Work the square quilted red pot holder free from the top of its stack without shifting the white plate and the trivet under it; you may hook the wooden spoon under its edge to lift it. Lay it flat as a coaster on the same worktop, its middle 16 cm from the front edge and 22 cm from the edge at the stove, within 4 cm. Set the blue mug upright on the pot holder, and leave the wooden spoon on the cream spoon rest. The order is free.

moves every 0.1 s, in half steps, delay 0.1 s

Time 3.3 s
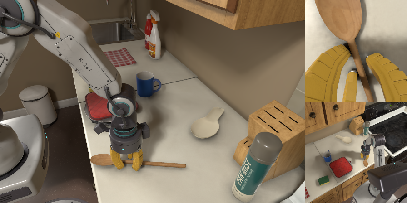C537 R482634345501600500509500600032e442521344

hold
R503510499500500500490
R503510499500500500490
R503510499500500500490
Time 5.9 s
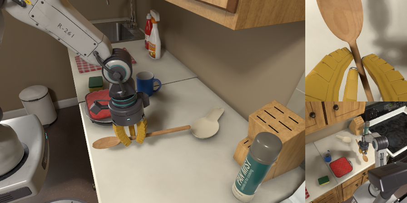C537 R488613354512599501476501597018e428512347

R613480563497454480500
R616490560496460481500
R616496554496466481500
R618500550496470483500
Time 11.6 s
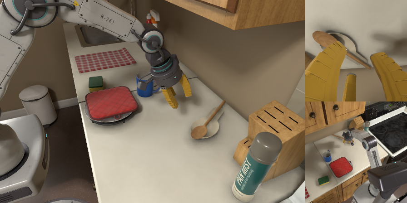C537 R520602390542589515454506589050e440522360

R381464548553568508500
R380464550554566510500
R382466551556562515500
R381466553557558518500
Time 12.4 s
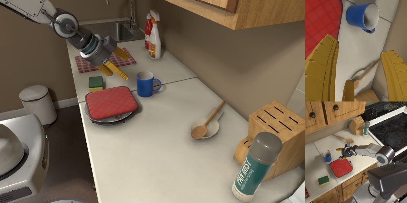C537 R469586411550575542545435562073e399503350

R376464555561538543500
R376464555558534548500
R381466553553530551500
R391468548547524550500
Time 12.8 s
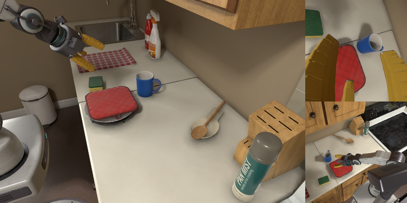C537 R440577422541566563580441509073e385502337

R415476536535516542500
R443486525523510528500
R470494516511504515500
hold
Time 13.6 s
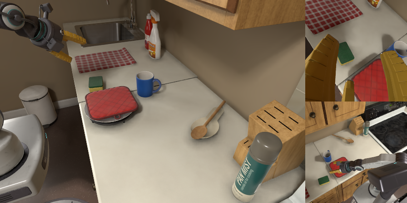C537 R427573428533561572591460492073e384502332

hold
R504502500
R506502500500500500500
hold
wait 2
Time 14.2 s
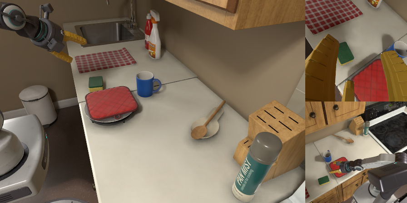C537 R427574428533562572591460492073e384502333

R503502499
R503510499e500512500
R503522499e500524500
R503534499e500536500
R503544499e501540503
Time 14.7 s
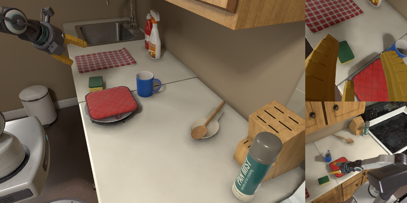C537 R427577428533562572591460492073e384504333

R503552499e502542505
R503550499e502542505
R503544499e501542503
R503540499e500540500
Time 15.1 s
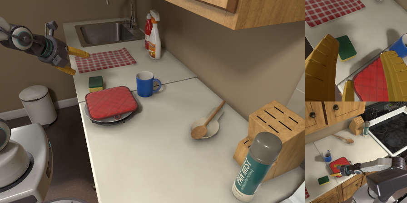C537 R427588428533561572591460492073e384513334

R503538499e499540497
R503538499e499542497
R503542499e500542500
R503542499e500542500
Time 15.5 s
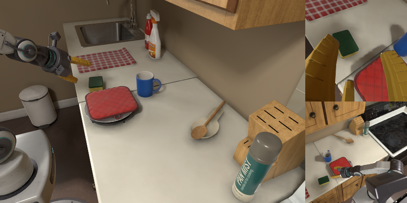C537 R427597428533561572591460492073e384523334

R503542499e500542500
R503540499e500542500
R503540499e500540500
R503540499e500540500
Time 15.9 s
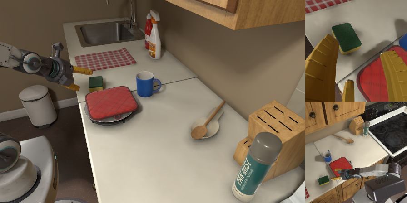C537 R427606428533561572591460492073e384532334

R503540499e500540500
R503540499e500540500
R503534499e498540495
R503524499e495540492
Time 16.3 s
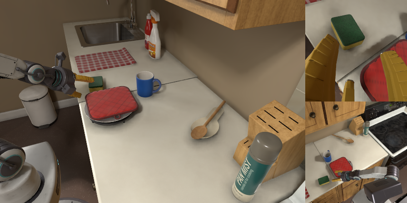C537 R427615428533562572591460492073e384541334

R503512499e497524492
hold
hold
hold
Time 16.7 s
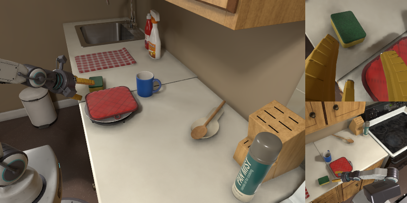C537 R428617428533561572591460492073e384546332

hold
hold
R504508495
R507516492500502500500
R515522489500506500500
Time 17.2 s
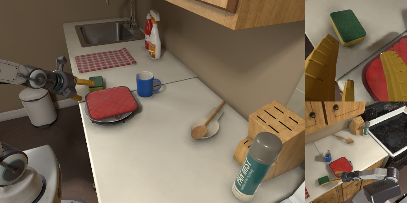C537 R428619428534562571591460491073e384546333

R521524485500508500500
R524518482500508500500
R526508482500510500500
R524502488
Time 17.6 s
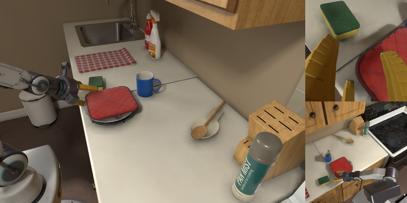C537 R432622424538561569591460486073e384546335

R516500491500504500500
R510500495
hold
R504500500500500500460
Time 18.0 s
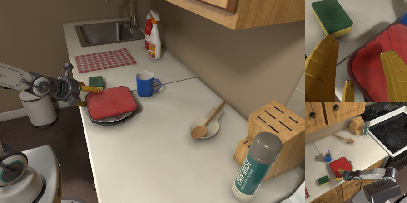C537 R434622424539561569590460484073e384546335

R503500499500500500460
R503500499500500500460
hold
R503500499500500500460
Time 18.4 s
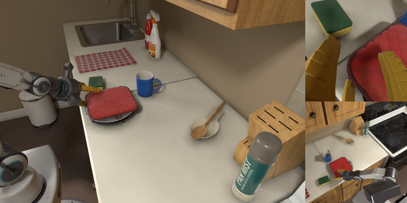C537 R434622424539561569590460484060e384546335

R501500498499500502460
hold
R503500499
hold
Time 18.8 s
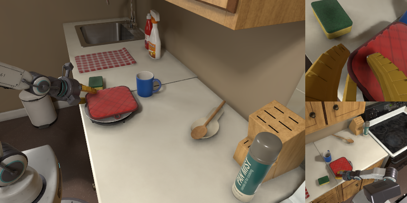C537 R434622423539562568591461484030e384546335

hold
hold
hold
R503492499
R501482498502500501493
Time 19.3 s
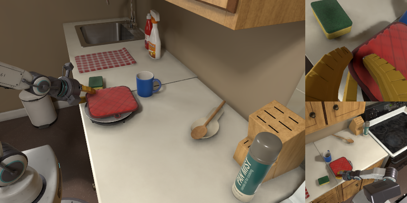C537 R434622423539562568590460484021e384546335

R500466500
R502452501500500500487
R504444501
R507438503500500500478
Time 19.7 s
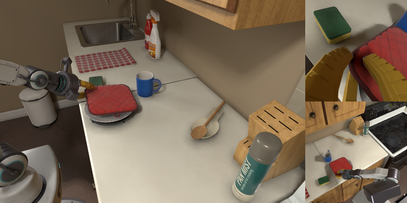C537 R434615424539561569590461484021e382546331

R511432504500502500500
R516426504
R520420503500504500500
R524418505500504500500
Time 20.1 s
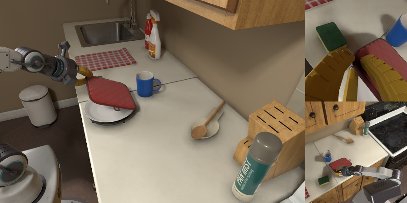C537 R436600425540562568590460483013e379547327

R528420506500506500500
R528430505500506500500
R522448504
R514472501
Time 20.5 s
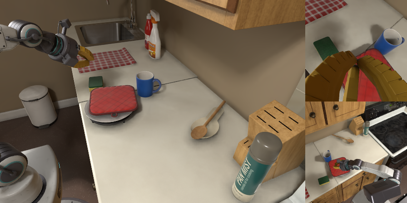C537 R441583426542562566590461480002e380547329

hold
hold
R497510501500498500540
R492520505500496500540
